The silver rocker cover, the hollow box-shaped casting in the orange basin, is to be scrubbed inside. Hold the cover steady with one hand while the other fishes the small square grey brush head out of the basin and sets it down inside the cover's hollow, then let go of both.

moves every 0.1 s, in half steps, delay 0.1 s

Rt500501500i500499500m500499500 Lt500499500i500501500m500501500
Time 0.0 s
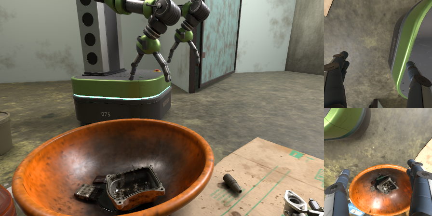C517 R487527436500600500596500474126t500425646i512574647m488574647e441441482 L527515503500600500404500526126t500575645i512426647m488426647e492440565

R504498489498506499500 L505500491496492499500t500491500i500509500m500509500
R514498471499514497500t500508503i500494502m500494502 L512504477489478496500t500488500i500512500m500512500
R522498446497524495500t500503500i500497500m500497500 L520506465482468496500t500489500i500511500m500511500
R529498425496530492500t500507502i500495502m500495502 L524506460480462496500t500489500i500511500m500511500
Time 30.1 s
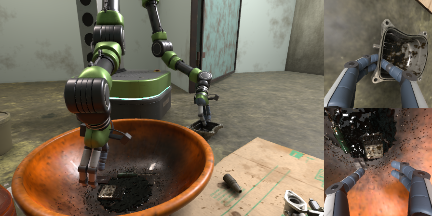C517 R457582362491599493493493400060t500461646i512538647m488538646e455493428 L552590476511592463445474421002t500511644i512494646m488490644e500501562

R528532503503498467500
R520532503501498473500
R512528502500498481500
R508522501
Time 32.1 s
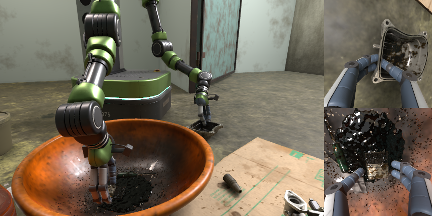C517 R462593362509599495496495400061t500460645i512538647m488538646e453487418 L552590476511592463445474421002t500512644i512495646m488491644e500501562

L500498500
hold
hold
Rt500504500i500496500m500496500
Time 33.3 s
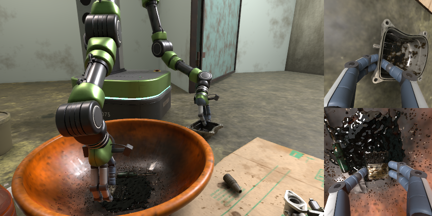C517 R462593362509599495495495400045t500469645i512531647m488531646e453487418 L552590476511592463445474421002t500512644i512495646m488491644e500501562

Rm500490498
Rm500490498
Rt500512497
R500496500t500511497i500491498m500491498
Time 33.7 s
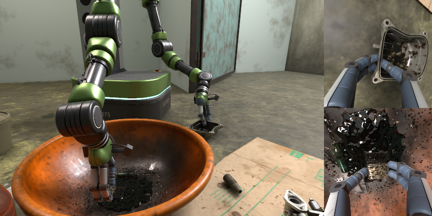C517 R462593362509599495495495400043t500470645i512530647m488531646e453487419 L552590476511592463445474421002t500512644i512495646m488491644e500501562

R500488500t500510498
R501474503m500492499
R503458503i500492498
R506450508
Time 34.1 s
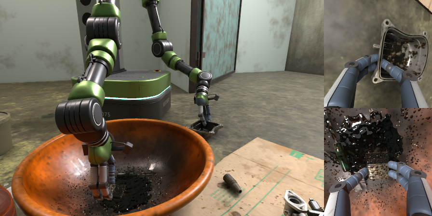C517 R462590363509599495495495400043t500470645i512530647m488531647e453490423 L552590476511592463445474421002t500512644i512495646m488491644e500501562

R509448511
R511454512
R508470509t500509498
hold
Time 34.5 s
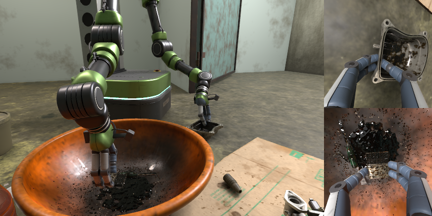C517 R463582364509599494495495400044t500470645i512530647m488531647e454494430 L552590476511592463445474421002t500512644i512495646m488491644e500501562

Lt500493498
hold
hold
R513484517488500498500
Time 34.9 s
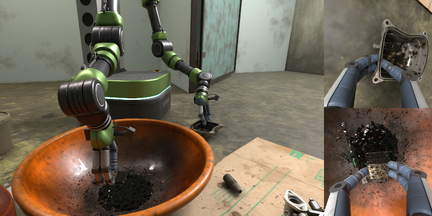C517 R464582364509599495495495400044t500470645i512530647m488531647e454494430 L552590476511592463445474421002t500512644i512495646m488491644e500501562

R530470537476500496500
R549452563470506494500
R561438577470514490500
R568428586475520485500
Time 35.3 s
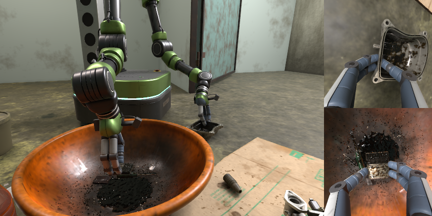C517 R470576372511597480492481402044t500470645i512530647m488531647e454502450 L552590476511592463445474421002t500512645i512495646m488491644e500501562

R571426589480522483500
R571424589489522484500
R573426590495522484500
R573426590501520484500
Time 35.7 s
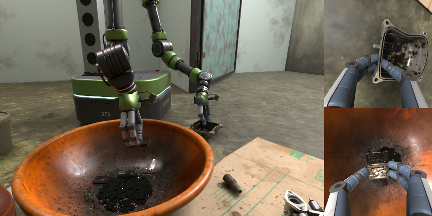C517 R483563387516594469478473406044t500470645i512530647m488531647e452505472 L552590476511592463445474421002t500512645i512495646m488491644e500501562

R573428590508520484500
R575438590515520488500
R577452591520522492500
R580470590527522501500
